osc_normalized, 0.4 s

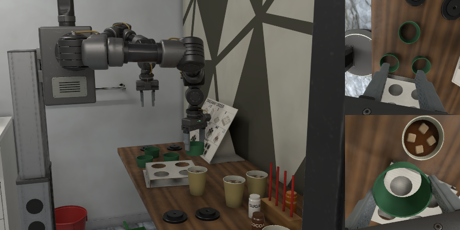R 524 -87 176, 1 0 -100, -85 -53 0, 80. L 410 330 289, 1 0 -100, 99 -10 0, 42. Base. Camera 52 -1553 614, 24 95 -20, 97 -25 -1

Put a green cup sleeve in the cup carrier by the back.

[0.000, 0.000, 0.000, 0.000, 0.000, 0.000, -0.34, 0.000, 0.000, 0.000, 0.000, 0.000, 0.000, 0.24, -0.153, 0.000, 0.025]
